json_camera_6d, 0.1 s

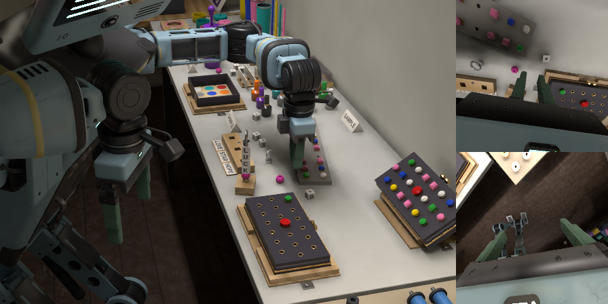R -152 94 980, 0 87 50, -23 48 -84, 110. L 157 17 1457, 0 87 49, 17 49 -86, 23. Base. Camera 827, 0 -87 -50
{"right": {"position": [-0.152, 0.094, 0.980], "rotation": [0.972, 0.115, -0.205, -0.235, 0.483, -0.843], "gripper": 0.110}, "left": {"position": [0.157, 0.017, 1.457], "rotation": [0.985, -0.087, 0.146, 0.170, 0.487, -0.857], "gripper": 0.023}, "base": [0.000, 0.000, 0.000]}

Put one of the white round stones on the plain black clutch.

{"right": {"position": [-0.152, 0.094, 0.980], "rotation": [0.972, 0.115, -0.205, -0.235, 0.482, -0.844], "gripper": 0.110}, "left": {"position": [0.170, -0.011, 1.502], "rotation": [0.990, -0.075, 0.123, 0.144, 0.493, -0.858], "gripper": 0.023}, "base": [0.000, 0.000, 0.000]}
